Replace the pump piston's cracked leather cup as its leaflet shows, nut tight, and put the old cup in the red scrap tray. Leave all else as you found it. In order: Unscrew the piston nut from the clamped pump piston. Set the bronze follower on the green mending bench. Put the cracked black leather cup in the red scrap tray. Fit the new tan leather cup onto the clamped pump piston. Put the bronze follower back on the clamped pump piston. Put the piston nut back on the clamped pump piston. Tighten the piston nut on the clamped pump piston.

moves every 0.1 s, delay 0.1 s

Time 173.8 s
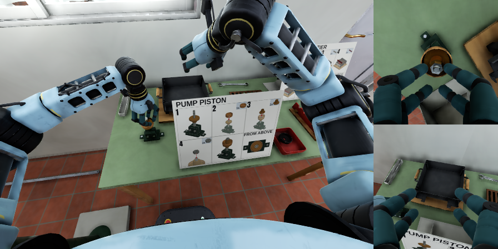C552 R506554349474569567594500535057t519463631i519537631m481537631r481463631e583557303 L457610336500600500551500586023t519519631i519481631m481485629r481515629e400561286

L501501502500485500500m500495502r500505502
L502500504500469500500
L502500506500456500500r500502501
L502500508500449500500
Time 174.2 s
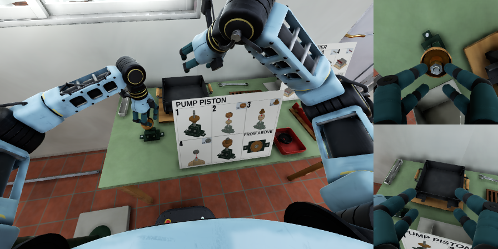C552 R506554349474569567594500535057t519463631i519537631m481537631r481463631e583557303 L458610337500600500526500597024t519520631i519480631m481481631r481519631e401561286

L501500508500446500500m500499500e506499504
L499500508500445500500
L497500508500444500500
L496500507500446500500r500499500
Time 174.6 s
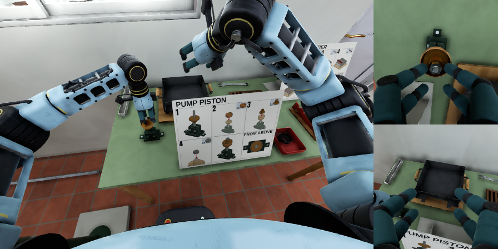C552 R506554349474569567594500535057t519463631i519537631m481537631r481463631e583557303 L457610340500600500464500593024t519520631i519480631m481480631r481520631e403561287

L496500505500456500500
L497500503500469500500m500501500
L498500501501482500500
L500500500
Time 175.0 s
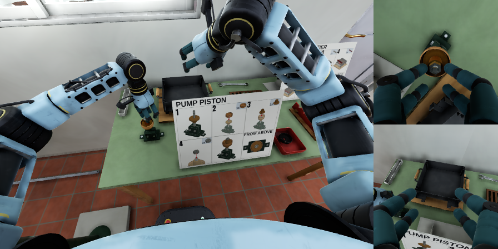C552 R506554349474569567594500535057t519463631i519537631m481537631r481463631e583557303 L456610342500600500429501570024t519520631i519480631m481481631r481519631e403562287

hold
hold
hold
Lt500494499i500504500m500504500r500495500
hold
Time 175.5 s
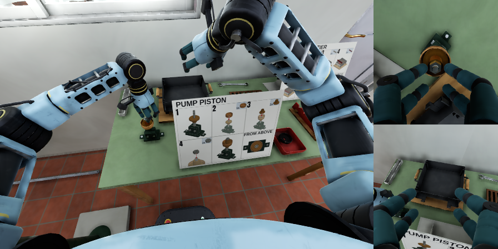C552 R506554349474569567594500535057t519463631i519537631m481537631r481463631e583557303 L456610342500600500427500569022t519519631i519481631m481482631r481518631e403562287

Lt500495500m500504500r500495500
Lt500496500i500504500m500504500r500495500
Lt500501500i500504500m500504500r500495500
Li500499500m500504500r500495500
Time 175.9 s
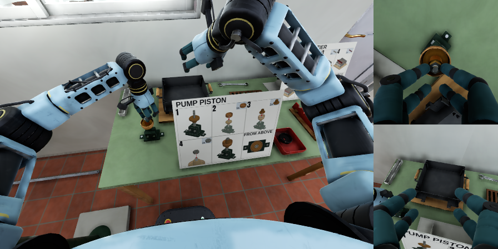C552 R506554349474569567594500535057t519463631i519537631m481537631r481463631e583557303 L456609342500600500427500569015t519515631i519484631m481487631r481512631e403562287

Lm500504500r500495500
Lm500504500r500495500
Lm500504500r500495500
Lm500504500
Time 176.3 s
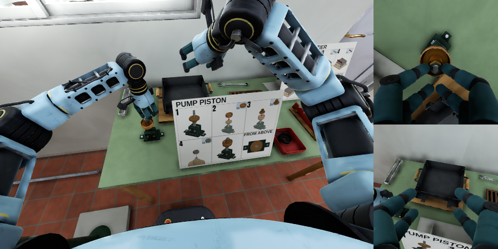C552 R506554349474569567594500535057t519463631i519537631m481537631r481463631e583557303 L456610342500600500427500569017t519516631i519483631m481491631r481506631e403562287

Lm500504500
Lt500495498i500508497m500508496r500491496
Lt500482492i500527487m500525484r500474483
Lt499500500i500501500m500503499r500497499
Lt500490496i500517493m500519490r500480489
Lt500488495i500520491m500523487r500477486
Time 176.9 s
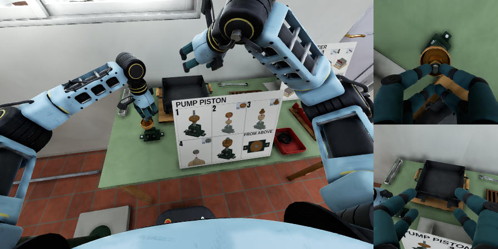C552 R506554349474569567594500535057t519463631i519537631m481537631r481463631e583557303 L456609342500600500427500569012t519513630i519486630m481493631r481505631e403562288

L500502499500502500500t500491496i500514494m500517491r500482490
L501503498500510500500t500498500i500506498m500511495r500489495
L501505497500520500500t500499501i500504499m500513495r500487494
L503505495500534500500t500498500i500505498m500514494r500486493
